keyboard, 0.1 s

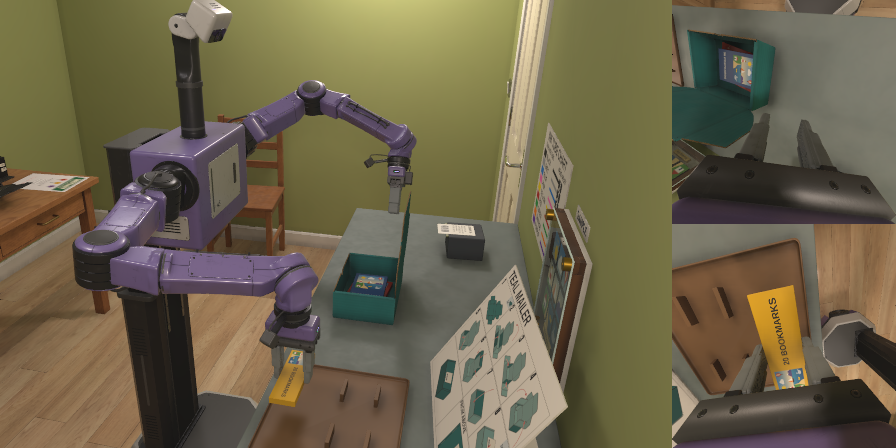R -69 704 890, 0 100 0, -97 0 23, 49. L 184 624 1549, -8 91 -42, 18 42 89, 40. Base. Camera 795, 1 40 92, 100 -2 0

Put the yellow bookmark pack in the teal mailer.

R> d13 r4 w24 x10
